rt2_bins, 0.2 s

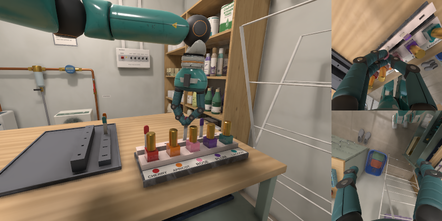R 329 -270 377, 0 0 -100, 0 100 0, 126, tips 0 -75 146, 12 74 147, -12 74 147. L 498 308 110, -2 7 -100, 35 -93 -7, 0, tips 0 6 145, 12 -7 146, -12 -4 145. Base. Head 45 14. Camera 174 67 240, 68 69 -25, 71 -70 0

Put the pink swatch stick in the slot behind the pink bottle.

0 128 128 128 128 128 128 0 128 128 128 128 128 128 128 128 128 125 129 122 125 123 128 255 128 128 128 128 128 128 128 128 128 128 128 128 128 128
